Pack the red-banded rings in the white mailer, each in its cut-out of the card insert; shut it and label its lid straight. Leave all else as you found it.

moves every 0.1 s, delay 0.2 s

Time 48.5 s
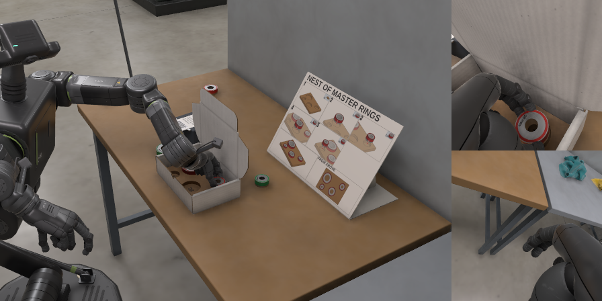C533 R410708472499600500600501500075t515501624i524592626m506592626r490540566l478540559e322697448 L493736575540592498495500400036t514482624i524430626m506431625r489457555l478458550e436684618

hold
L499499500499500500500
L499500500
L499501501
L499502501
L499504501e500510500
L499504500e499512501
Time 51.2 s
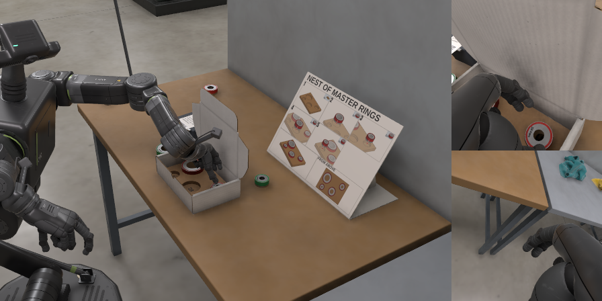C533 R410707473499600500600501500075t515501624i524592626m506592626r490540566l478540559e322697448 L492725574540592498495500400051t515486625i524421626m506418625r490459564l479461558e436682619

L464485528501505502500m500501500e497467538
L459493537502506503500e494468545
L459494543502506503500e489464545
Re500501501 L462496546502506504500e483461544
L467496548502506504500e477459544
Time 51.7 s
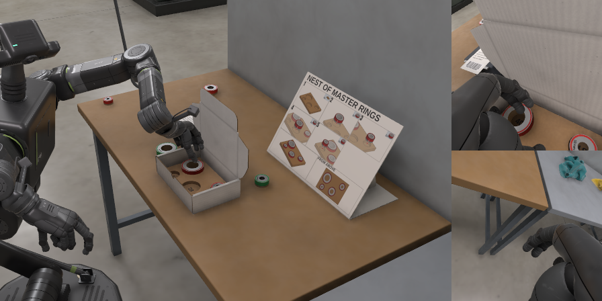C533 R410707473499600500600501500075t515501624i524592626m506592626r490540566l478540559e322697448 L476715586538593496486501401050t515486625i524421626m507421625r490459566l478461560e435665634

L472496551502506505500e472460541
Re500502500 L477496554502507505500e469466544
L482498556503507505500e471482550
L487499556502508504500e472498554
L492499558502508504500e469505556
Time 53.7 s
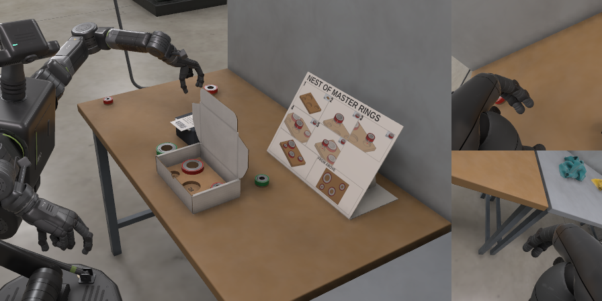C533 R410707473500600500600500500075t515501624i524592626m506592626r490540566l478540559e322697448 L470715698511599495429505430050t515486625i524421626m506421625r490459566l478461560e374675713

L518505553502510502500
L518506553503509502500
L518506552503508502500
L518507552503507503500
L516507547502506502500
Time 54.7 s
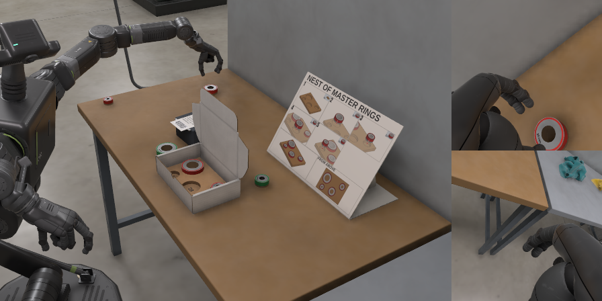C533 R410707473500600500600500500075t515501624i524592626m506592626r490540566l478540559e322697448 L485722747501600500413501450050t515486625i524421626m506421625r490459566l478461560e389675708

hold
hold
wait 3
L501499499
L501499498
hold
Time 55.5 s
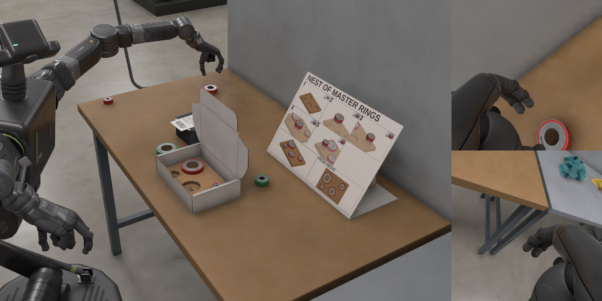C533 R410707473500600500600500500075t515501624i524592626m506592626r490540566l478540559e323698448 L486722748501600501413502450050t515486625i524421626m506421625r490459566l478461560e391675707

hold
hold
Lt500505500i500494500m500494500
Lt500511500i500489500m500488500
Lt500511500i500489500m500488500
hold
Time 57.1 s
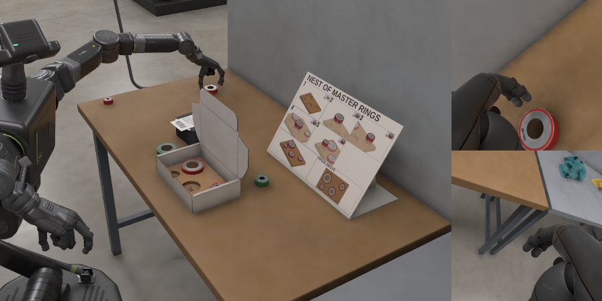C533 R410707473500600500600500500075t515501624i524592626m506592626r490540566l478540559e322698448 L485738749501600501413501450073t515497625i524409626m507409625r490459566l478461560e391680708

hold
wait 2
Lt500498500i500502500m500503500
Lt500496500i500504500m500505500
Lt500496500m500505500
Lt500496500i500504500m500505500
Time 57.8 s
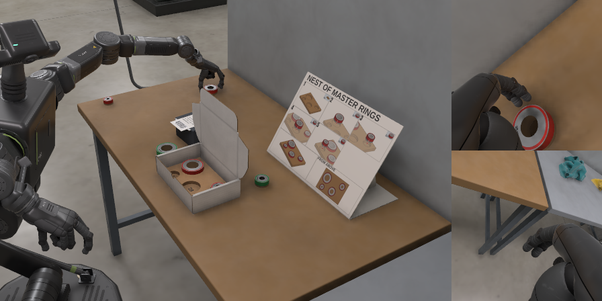C533 R410707473500600500600500500075t515501624i524592626m506592626r490540566l478540559e322698448 L485741749501600501413502450073t515497625i524410626m507409625r490459566l478461560e391682708

Lt500496500i500504500m500505500
Lt500496500i500504500m500505500
Lt500496500i500504500m500505500
L500499500t500496500i500504500m500505500
Lt500501500i500505500m500505500
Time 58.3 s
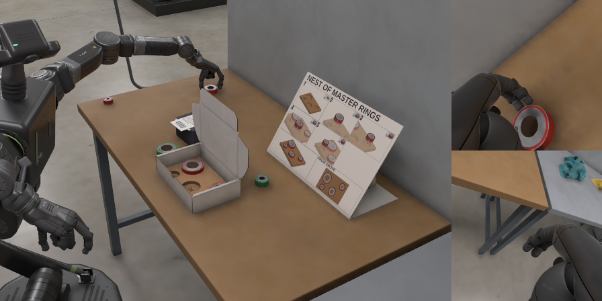C533 R410707473500600500600500500075t515501624i524592626m506592626r490540566l478540559e323698448 L485741749501600501413502450060t515491625i524416626m506417625r490459566l478461560e391682708

Li500505500m500505500
Li500505500m500505500
Li500506500m500499500
Li500506500m500499500
Lt500495500i499503499m500503499
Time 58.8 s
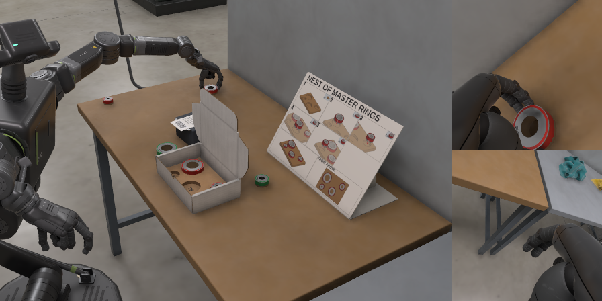C533 R410707473500600500600500500075t515501624i524592626m506592626r490540566l478540559e323698448 L485741749502600501413502450053t515492625i524423626m506424625r490459566l478461560e391682708

Lt501482498i499508498m500510498r500500498l501500498
Lt502470495i498513497m499515496r500500497
L499498500t502467494i498516497m499515496l501500497
L500494500t502466493i498518496m499516495r500500497l501500497
L500487500m500517495r500500497
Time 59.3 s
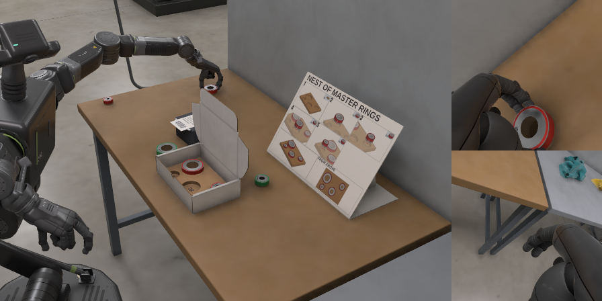C533 R410707473500600500600500500075t515501624i524592626m506592626r490540566l478540559e323698448 L485741749501600501413501450049t515489624i524425625m506425625r490459564l479461558e392682708

L500476499l501500498
L498467495500501500500r500500497l500500498e494486501
L494467482500504500500
L490473468500507500500r500499497l500500498
L485483456500510500500
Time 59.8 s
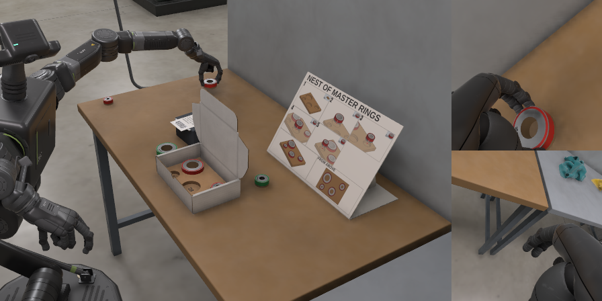C533 R410707473500600500600500500075t515501624i524592626m506592626r490540566l478540559e322697448 L485732748501600501413502451048t515489624i524426625m506426625r490460560l479461555e390679708

L482487449500512500500r500499498l500499498
L480489445499513500500
L479488444499514500500
L479487444499514501500r500499499l500499499
L478487445500514501500
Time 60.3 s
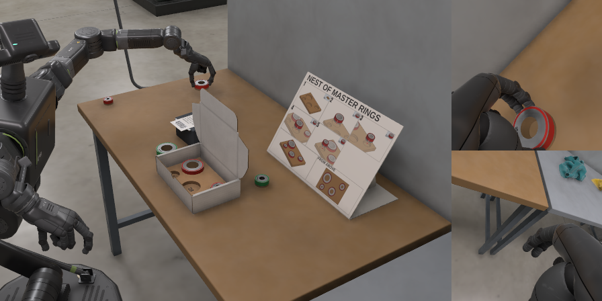C533 R410707473499600500600501500075t515501624i524592626m506592626r490540566l478540559e322697448 L476725724502600501405502469048t515489624i524426625m506426625r490459557l478460552e375679713

L478487445500514500500
L477487445499514500500
L478487445499514501500
L478488444499514501500
L479489444499514501500
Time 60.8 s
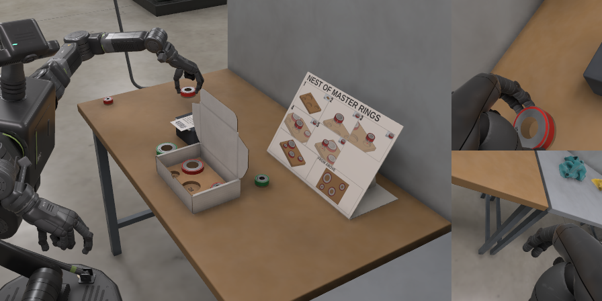C533 R410707473500600500600500500075t515501624i524592626m506592626r490540566l478540559e322697448 L464719697502600500400502492048t515489624i524426625m506426625r490458557l478459551e365683715

L479489444499513501500
L481490444500513501500
L483492444500513500500
L486494442499513500500
L488495442499512501500
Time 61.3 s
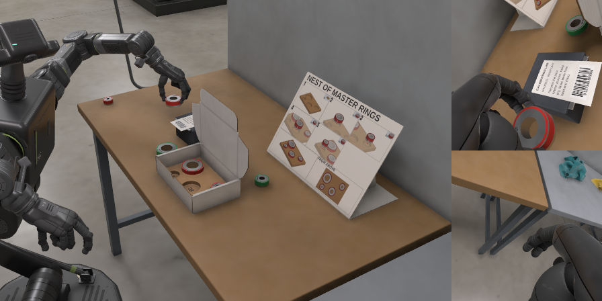C533 R410707473500600500600500500075t515501624i524592626m506592626r490540566l478540559e322697448 L454714668502600501401502516048t515489624i524426625m506426625r490458557l478459551e365683715

L492497442499511501500
L496498441499511500500e532468487
L500500441500511500500e537462483
L504500443500510500500e542466477
L509503442499510501500e547473472
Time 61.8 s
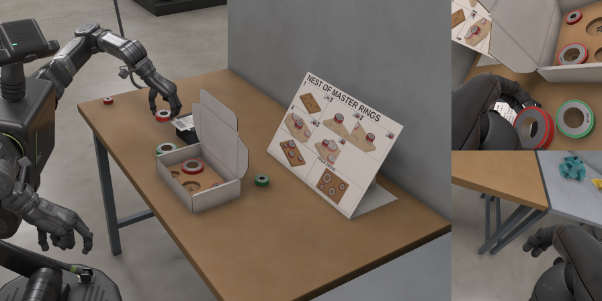C533 R410707473500600500600500500075t515501624i524592626m506592626r490540566l478540559e322697448 L449713638502600499407502536048t515489624i524426625m506426625r490458557l478459551e378674712

L514503443499510500500e548476467
L518503444500509499500e548480463
L521504446499509499500e546486459
L524505448499508500500e543492458
L527504450499508499500e539495457
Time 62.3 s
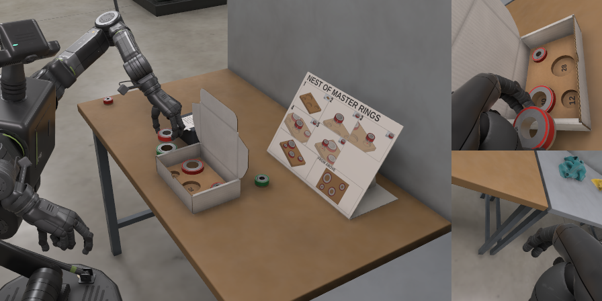C533 R410707473500600500600500500075t515501624i524592626m506592626r490540566l478540559e323697448 L455715609501600500414501551048t515489624i524426625m506426625r490458557l478459551e401660697

L529504453500508499500e535498457
L529504457499507499500e530502460
L525503465499506499500
L521501474499505499500
L515500484
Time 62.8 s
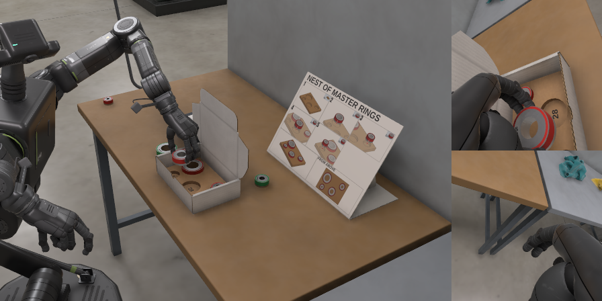C533 R410707472499600500600501500075t515501624i524592626m506592626r490540566l478540559e322697448 L468719583500600499422501563048t515489624i524426625m506426625r490458557l478459551e421657674

L509499491
L503498497500501499500
hold
hold
hold
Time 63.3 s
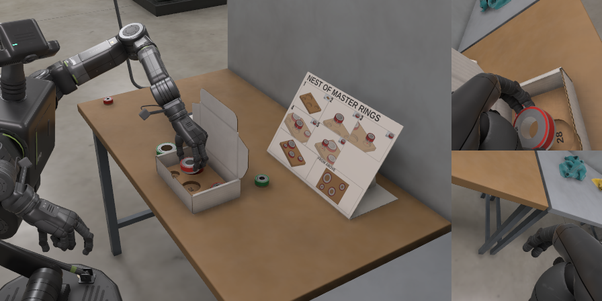C533 R410707473499600500600501500075t515501624i524592626m506592626r490540566l478540559e322697448 L474720577501600499425501566048t515489624i524426625m506426625r490458557l478459551e426660666

hold
hold
L498497503
hold
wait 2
R513502517500494499500t500503500i500498500m500498500 L500503500
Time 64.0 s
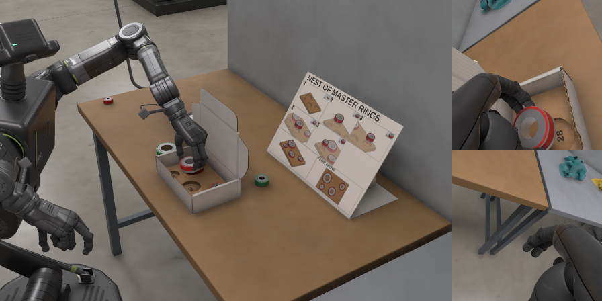C533 R410707473499600500600501500075t515501624i524592626m506592626r490540566l478540559e322697448 L474720577501600499425502566048t515489624i524426625m506426625r490458557l478459551e426660667

R528504533500488499500t500505500i500496500m500495500 L500508499
R535506542499485500500t500505500i500496500 L500512499
R536506543499485500500t500505500i500496500m500495500e551484485 L500512499501500500500
R535506543500484500500t500505500i500496500m500495500 L499512499e503501494
R534505542501484500500i500495500m500495500 L499511499
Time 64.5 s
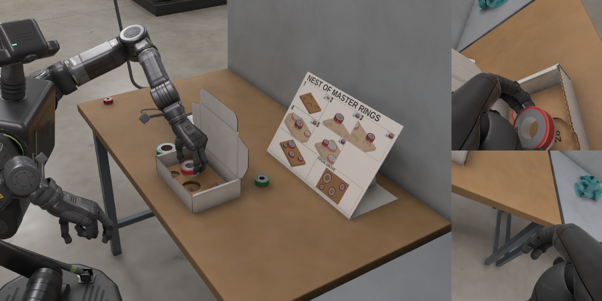C533 R421710485500600499599500516067t515506624i523588625m506588626r490540566l478540559e333692444 L474724577501600499425502566048t515489624i524426625m506426625r490458557l478459551e427661666

R534505541501485499500t500504500i500495500m500495500 L499509500
R533506541500485499500t500504500i500495500m500495500 L498510501
R534506542500485499500t500504500i500495500m501495500 L498510501
R535505542500485499500t500504500i500495500m501495500 L499510501
R534505542500485499500t500504500i500495500m500494500 L499508501
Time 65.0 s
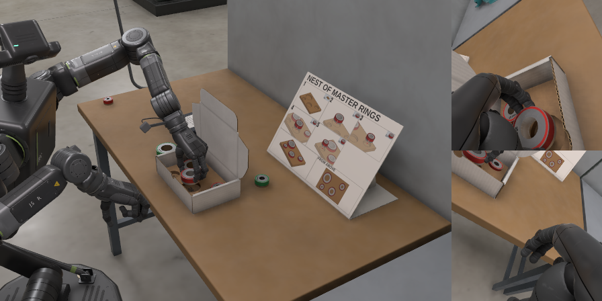C533 R439713506499600499591501543053t515512624i523581625m506580626r490540566l478540559e362684441 L474730576501600500425501566048t515489624i524426625m506426625r490458557l478459551e428663665

R534505541500485499500t500504500i500495500m500494500e552491518 L499505501
R534506542501484499500t500504500i500495500m500494500 L499502501
R535505541501484499500t500504500i500495500m500494500 L499502501
R534506541500485500500t500504500i500495500m500494500 L499501501
R535505541500485499500t500504500i500495500m500494500
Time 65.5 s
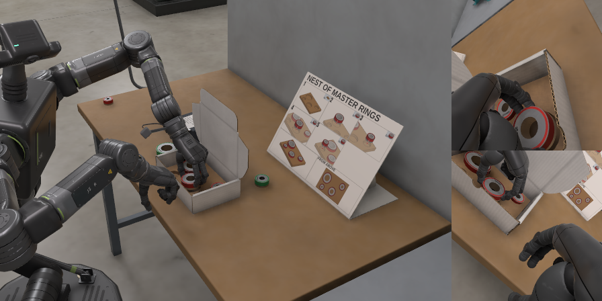C533 R458717527500600500575501566040t515517624i523573626m506572626r490540566l478540559e390680448 L474734576501600500425501566048t515489624i524426625m506426625r490458557l478459551e429666664

R534505541500485499500t500504500i500495500m500494500
R532505540500486499500t500505500i500495500m500494500
R527504534500488499500t500505500i500494500m500494500e531501532
R520503526501490499500t500505500i500494500m500494500
R513501516501494499500t500505500i500494500m500494500
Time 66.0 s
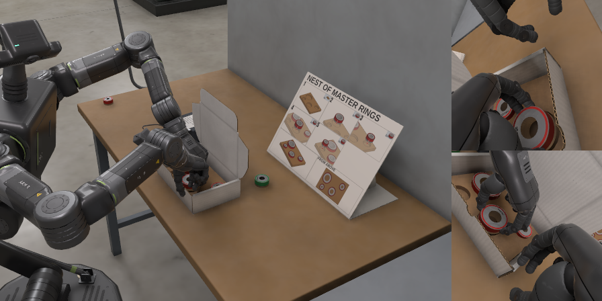C533 R476720547499600499556501583025t515524624i523566626m506563626r490540566l478540559e413681465 L474735576501600500425501566048t515489624i524426625m506426625r490458557l478459551e429666664

R506500509500497499500t500505500i500494500m500494500
R502499504t499505500i500494500m500494500
Rt499505500i500494500m500494500
Rt500505500i500494500
Rt500505500i500495500
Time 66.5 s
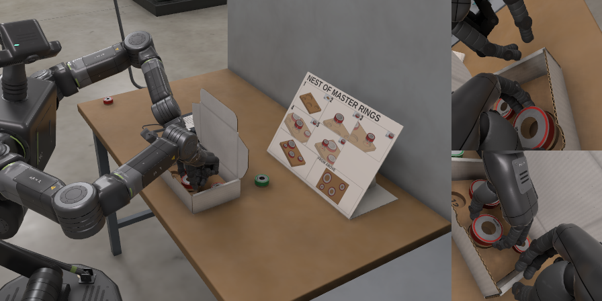C533 R481721553500600499549500587009t515531625i524557626m506554626r490540566l478540559e420681473 L474735576501600500425501566048t515489624i524426625m506426625r490458557l478459551e429666664

R499499500t500506500m500499499
R499501500t500506500 L499498500
R499504501t500506500 L498499500
R498507501i500499499 L498500500
R498509502t501509497i499495498m499496498r500500499 L499501500
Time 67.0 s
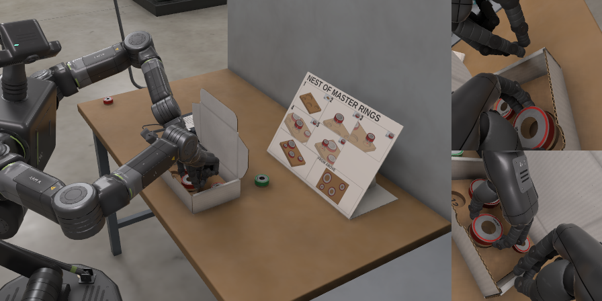C533 R481722553500600500549500587000t515539625i524551626m506550625r490540566l478540559e420681473 L474735576501600500425501566048t515489624i524426625m506426625r490458557l478459551e429666664

R498508501500500500500t502518492i498491496m499492495r500500497l501500498 L499502500
R499507501t503523489i497489495m499489494 L499503500
R499506501t501513495i498493497m500494497r500500497l501501497 L499503501
R499506501t500503499i499498499m499498500r500500497 L499503501
Rt500500499i499499499m498500500r500500497l500500498 L499502501
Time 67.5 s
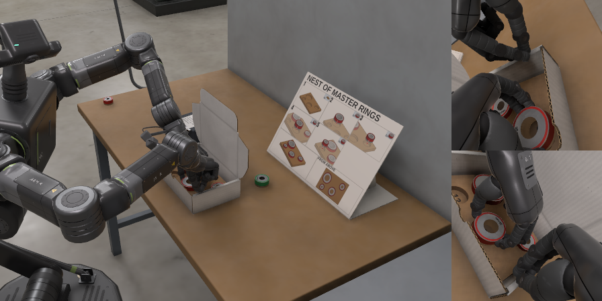C533 R481727554500600500549500587000t516544623i524549625m507549624r490540564l479540557e420683473 L474737576501600500425501566048t515489624i524426625m506426625r490458557l478459551e429667664

R499504500t500506498i499496499m498497499r500500497l500500498
Rt502519492i497490496m499491495r500501498l500500498
Rt504530484i495483492m499486491r500501498l500501498
Rt504530483m499486491r500501498l500501498
Rt504529484r500501498l500501498
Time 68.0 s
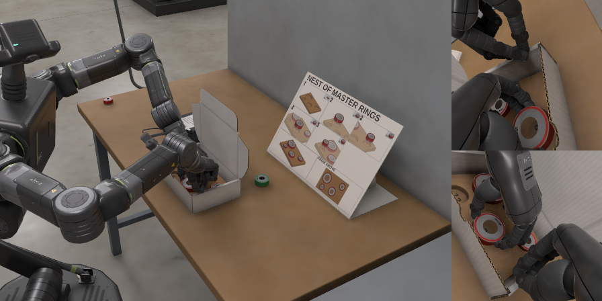C533 R481727554501600500549500587000t516544623i524549625m505548624r490540560l479540554e421684473 L474738576501600500425501566048t514489624i524426625m506426625r490458557l478459551e430668664

Rt504527485r500501498 L500498501
L501498501
Rr499501498l500500499 L502498502
L502499502
Rr499501499 L502499503
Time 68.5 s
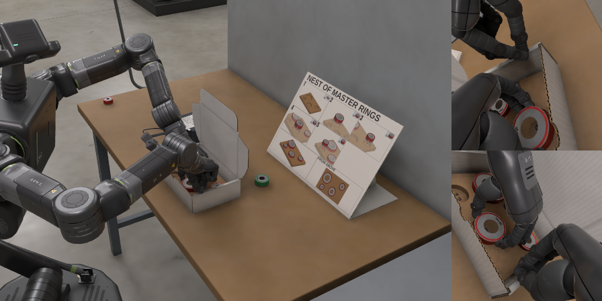C533 R481727554500600500549500587000t515546622i523550625m506547623r490542557l478542552e421684473 L474738576501600500425501566048t514489624i524427625m506426625r490458557l478459551e430668664

hold
L502499503
hold
hold
hold
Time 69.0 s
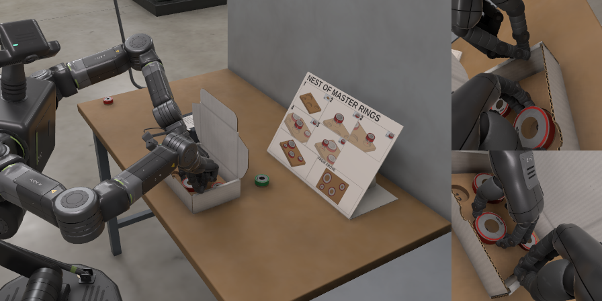C533 R481727554501600500549500587000t515547622i523550625m506547623r490543556l478542551e421684473 L475738577501600500425501566048t516489625i525427625m506427625r490458557l478459551e430668664

hold
L502499503
L503499504
L503499504
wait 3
L502499503
hold
L503499504
hold
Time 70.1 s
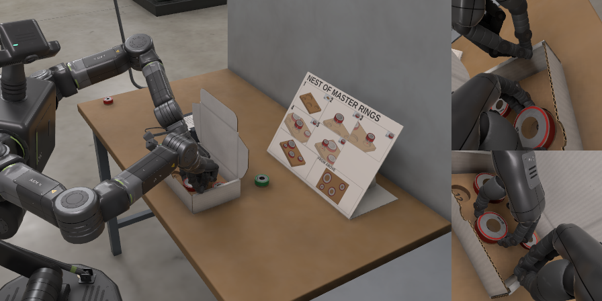C533 R481727554501600500549500587000t515547622i523550625m506547623r490543556l478542551e421684473 L476738577501600500425501566048t516490625i525427625m506427625r490458557l478459551e429668665

L503499504t499466492i497516496r500499499l500499500
hold
hold
R498504500
R497505499 L503498505
hold
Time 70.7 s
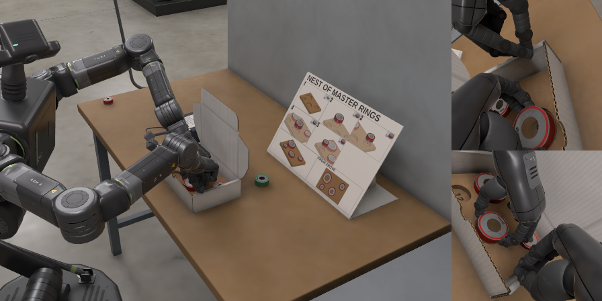C533 R481727554501600500549500587000t515547622i523551625m506547623r490543556l478542551e421684473 L476738577501600500425501566048t516490624i524426625m506427625r490457556l478458551e429669665

L503499506
hold
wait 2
R498505500 L501498502
R499505500 L500498501
L499498499e501497496
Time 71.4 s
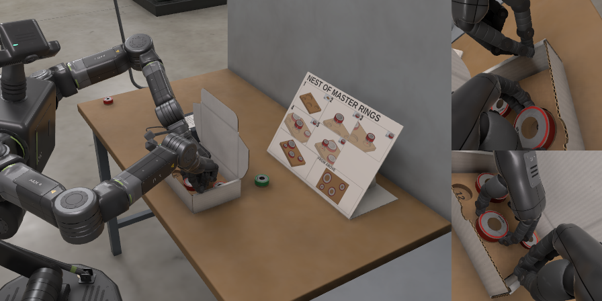C533 R481727554501600500549499587000t515547622i523551625m506547623r490543556l478542551e420684473 L476738578501600499425501567048t516490624i524427625m506427625r490457556l478458551e429669665

R499505500 L499498498e501497496
L500498497e501497496
hold
L500498498
hold
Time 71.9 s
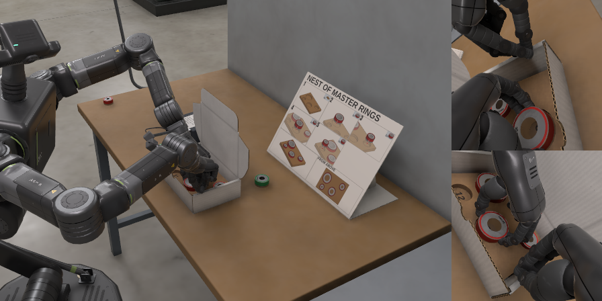C533 R481727554501600500549500587000t515547622i523551625m506547623r490543556l478542551e421684473 L476738577501600500425501566048t514490624i524427625m506427625r490457556l478458551e430668664

Lt501466493i498515497m500516494
hold
hold
L501498499
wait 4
L501498498
L501498497
hold
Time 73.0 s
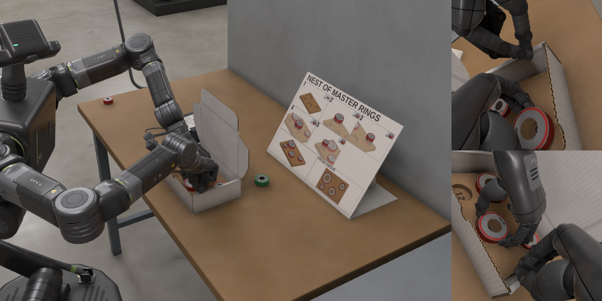C533 R481727554501600500549500587000t515547622i523551625m506547623r490543556l478542551e421684473 L476738577501600500425501566048t513490624i524428625m506427625r490457556l478458551e430668664

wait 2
L499498500t503465493i498513497
L499498501
L498498502
L498499503
L497499504
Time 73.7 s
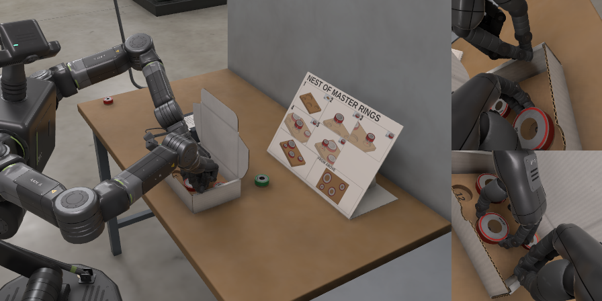C533 R481727554501600500549500587000t515547622i523551625m506547623r490543556l478542551e421684473 L476738576501600500425501566048t513490624i524427625m506427625r490457556l478458551e430668663

hold
L498499502
L498499502i498515497
hold
hold
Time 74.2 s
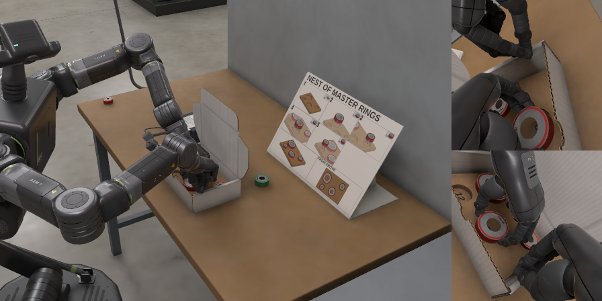C533 R481727554501600500549500587000t515547622i523551625m506547623r490543556l478542551e421684473 L475738577502600500425501566048t513489624i524426626m506426625r490457556l478458551e429668665

hold
hold
L499499502
hold
hold
hold
Lt504467493i498517496
L498499503
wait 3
L500500501t502483498i499508498m500509497
L500500499t499500500i500501500m500501500
Lt500501500i500499500m500499500
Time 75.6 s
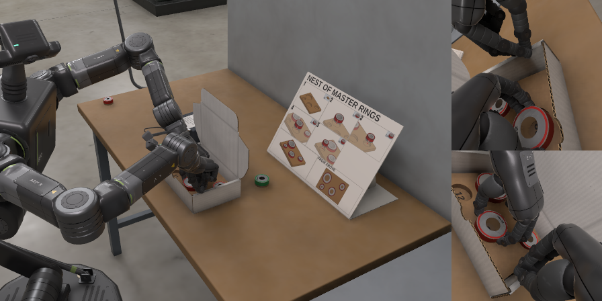C533 R481727554501600500549500587000t515547622i523551625m506547623r490543556l478542551e421684473 L475738578502600500425501566048t514489624i524426626m506426625r490457556l478458551e429668665

Lt500501500i500498500m500498500
Lt500501500i500497500m500498500
Lt500502500i500497500m500497500
Lt500506500i499488500m500492500r500502504l501502502
Lt501506500i499487500m500492500r500501503l500501503
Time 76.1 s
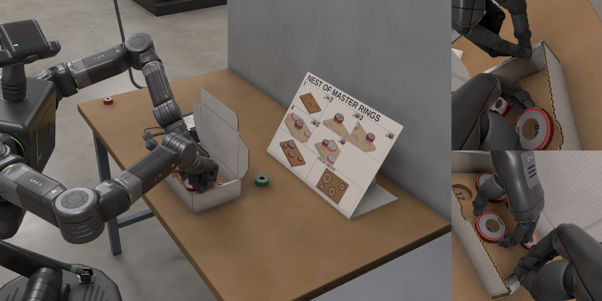C533 R481727554501600500549500587000t515547622i523551625m506547623r490543556l478542551e421684473 L475738577502600500425501566053t514491624i525424626m506423625r490457556l478458551e429668665

Lt501504500i499488499r500502507l501502506
Lt501498500i499493499
R499498500 L500494500i500499500m499500500r500501506l501501505
R498486499 L500483500t501487500i500507500m500505499r500500502l500500502
R493476494500502500500 L500468500t501477498i500514500m500511498r500500499l500500499
